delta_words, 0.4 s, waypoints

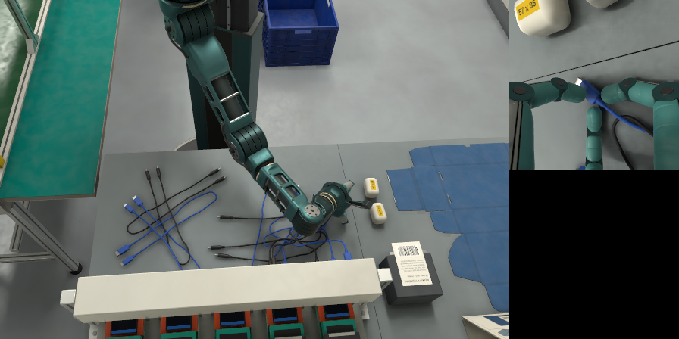R 296 1080 558, 37 85 38, -58 53 -61, 21, tips 0 -19 137, 16 9 136, -16 9 136. Base. Camera 1086, 4 85 52, 100 -4 0

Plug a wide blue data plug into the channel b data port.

R down 4 tipaway 1 close 10t500505500i496498500m504498501
